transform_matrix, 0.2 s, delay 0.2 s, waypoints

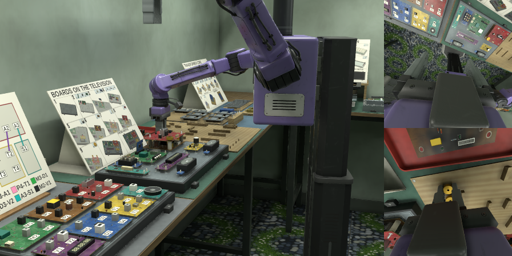R 505 -418 824, 0 0 -100, -21 -98 0, 21. L 407 196 1287, 0 0 -100, 0 -100 0, 94. Base. Camera 133 1513 1275, 12 -97 -21, -99 -13 1
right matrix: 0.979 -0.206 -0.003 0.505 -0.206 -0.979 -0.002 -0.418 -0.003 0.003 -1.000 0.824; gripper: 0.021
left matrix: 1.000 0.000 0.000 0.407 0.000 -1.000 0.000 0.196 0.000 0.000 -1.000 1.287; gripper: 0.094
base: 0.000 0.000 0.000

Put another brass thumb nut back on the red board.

right matrix: 0.977 -0.214 -0.001 0.505 -0.214 -0.977 -0.002 -0.418 -0.001 0.003 -1.000 0.894; gripper: 0.000
left matrix: 1.000 0.000 0.000 0.406 0.000 -1.000 0.000 0.196 0.000 0.000 -1.000 1.286
